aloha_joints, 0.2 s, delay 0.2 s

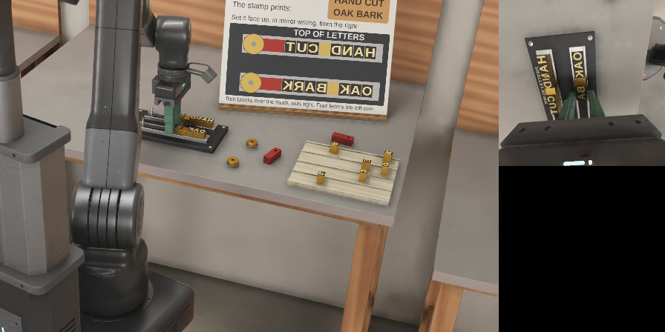R joints -27 31 91 0 58 104, 501 149 886, 0 0 -100, -98 -22 0, 24. Torso joints 368. Camera -920 -749 1800, 77 38 -52, 48 -88 7
[-0.469, 0.545, 1.581, -0.005, 1.015, 1.821, 0.22, 0.368]

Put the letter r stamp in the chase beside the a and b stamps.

[-0.463, 0.518, 1.559, -0.005, 1.064, 1.806, 0.22, 0.368]
